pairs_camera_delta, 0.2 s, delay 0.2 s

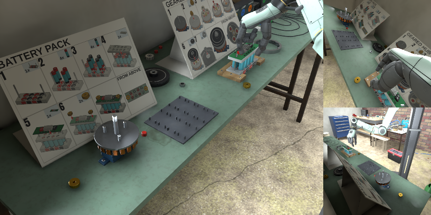R 311 -200 1125, -2 84 54, -99 -10 11, 20, tips 19 29 149, 20 84 149, 8 52 89, -13 48 80. Base. Camera 642, -1 -80 -60

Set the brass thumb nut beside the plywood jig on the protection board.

position x=-3 y=+54 z=-8 rotation rx=+2.8 ry=-11.0 rz=-9.4 grip=-1 thumb thumb_x=+0 thumb_y=+0 thumb_z=+0 index index_x=+0 index_y=+0 index_z=+0 middle middle_x=+0 middle_y=+0 middle_z=+0 ring ring_x=+0 ring_y=+0 ring_z=-1 | base forward=+0 left=+0 turn_left=+0.0
